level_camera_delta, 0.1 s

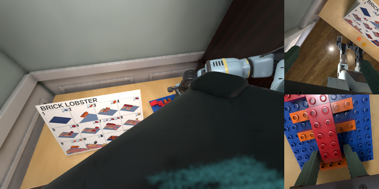R 238 569 359, 0 100 0, -31 0 95, 42. L -434 -22 -35, 0 100 0, 82 0 58, 110. Base. Head -35 54. Camera 612, 0 81 59, 100 0 0

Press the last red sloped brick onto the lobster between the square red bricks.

R500496500 L500500500 B500500500
